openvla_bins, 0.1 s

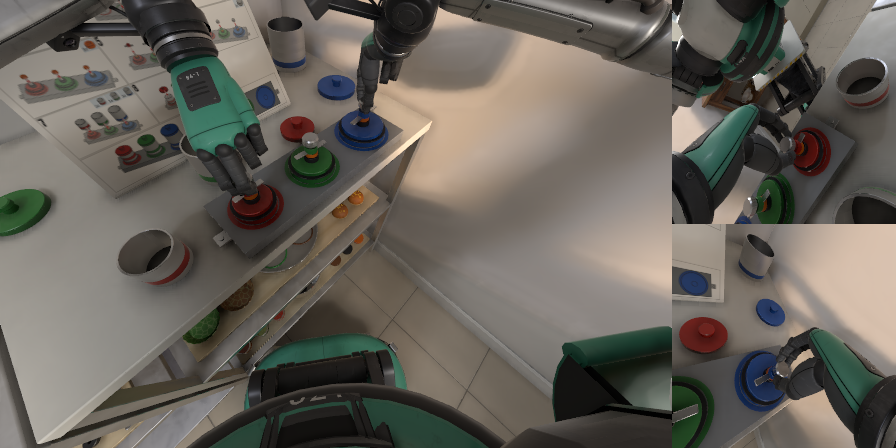R 57 -238 432, -5 46 89, 2 -89 46, 19, tips 14 30 124, 24 63 125, 6 65 125, -10 43 56, -22 41 51. L -137 -68 328, 10 47 88, -38 -80 47, 19, tips 16 -30 124, 23 -65 125, 6 -64 124, -10 -43 56, -22 -41 51. Base. Camera 351, 4 -49 -87

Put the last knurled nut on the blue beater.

128 128 128 128 136 145 11 128 128 128 128 128 128 128 128 128 128 128 128 128 128 128 128 128 128 128 128 128 11 128 128 128 128 128 128 128 128 128 128 128 128 128 128 128 128 128 128
